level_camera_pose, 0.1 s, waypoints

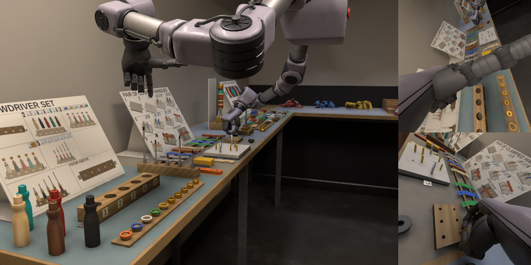R 160 321 1709, 0 100 0, -89 0 -46, 0, tips 15 37 108, 21 52 109, 5 44 71, -11 40 63, -27 38 57. L -142 73 903, 3 99 -17, 14 -17 -97, 76, tips 122 -1 32, 30 -143 97, 5 -40 64, -11 -38 59, -27 -36 55. Base. Camera 1196, 0 18 98, 100 0 0
R540580677500600500411500454000t500500500i500500500m500500500r500500500l500500500 L465518476503599483514483403076t500500500i500500500m500500500r500500500l500500500 B500500500

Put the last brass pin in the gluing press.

R540580677500600500411500454001t501505498i499494497m500500498r500500498 L465519476503599483514483403075m500500501r500502501l500501501
